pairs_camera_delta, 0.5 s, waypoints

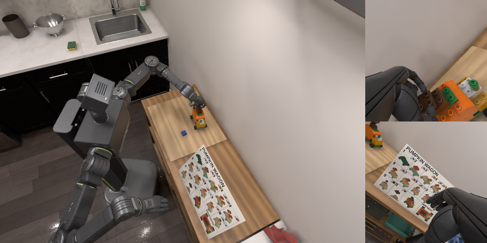R -124 363 856, -2 55 84, 94 -26 20, 81, tips 13 -10 103, 18 89 104, 3 90 105, -11 90 102, -24 88 86. L 116 -92 1376, -4 60 80, -96 19 -19, 17, tips 14 -18 92, 15 -57 92, 5 -38 53, -9 -35 47, -18 -35 43. Base. Camera 2068, 2 -55 -83

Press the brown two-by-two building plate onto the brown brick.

R: position x=+0 y=+0 z=+0 thumb thumb_x=+0 thumb_y=+0 thumb_z=+0 | L: position x=+2 y=-3 z=+2 rotation rx=-7.4 ry=+4.3 rz=-3.9 grip=-15 thumb thumb_x=+1 thumb_y=-11 thumb_z=-5 index index_x=+1 index_y=+12 index_z=-6 middle middle_x=+0 middle_y=+0 middle_z=+0 ring ring_x=+0 ring_y=+0 ring_z=+0 little little_x=+0 little_y=+0 little_z=+0 | base forward=+0 left=+0 turn_left=+0.0
